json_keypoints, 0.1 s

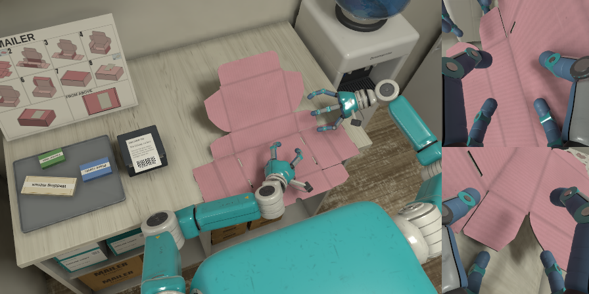R 505 -321 921, 26 87 -41, 86 -1 51, 92, tips 0 -53 123, 53 0 124, 0 52 124, -53 0 123. L 405 -171 899, 70 -61 -38, -66 -35 -66, 66, tips 0 40 123, 39 0 123, 0 -39 123, -40 0 124. Base. Camera -70 240 1901, 48 -20 -85, -35 -94 2
{"right": {"points": [474.2, -425.9, 970.8, 457.1, -320.4, 892.6, 553.3, -321.9, 949.6], "thumb": [0.0, -53.0, 123.1], "index": [52.6, 0.0, 123.5], "middle": [0.0, 52.1, 123.6], "ring": [-53.2, 0.0, 123.3]}, "left": {"points": [321.4, -97.8, 944.1, 376.9, -185.5, 870.0, 433.9, -155.5, 927.2], "thumb": [0.0, 40.2, 122.9], "index": [39.4, 0.0, 123.0], "middle": [0.0, -39.4, 123.0], "ring": [-40.2, 0.0, 123.7]}, "base": [0.0, 0.0, 0.000]}

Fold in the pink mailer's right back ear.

{"right": {"points": [465.6, -404.7, 979.3, 448.4, -299.2, 901.1, 544.9, -300.5, 958.5], "thumb": [0.0, -53.2, 123.1], "index": [52.9, 0.0, 123.5], "middle": [0.0, 52.5, 123.6], "ring": [-52.9, 0.0, 123.3]}, "left": {"points": [322.3, -96.3, 935.6, 375.2, -185.2, 859.7, 436.0, -153.3, 918.9], "thumb": [0.0, 44.1, 123.1], "index": [39.7, 0.0, 123.1], "middle": [0.0, -39.7, 123.1], "ring": [-55.7, 0.0, 123.3]}, "base": [-0.2, 0.0, 0.000]}
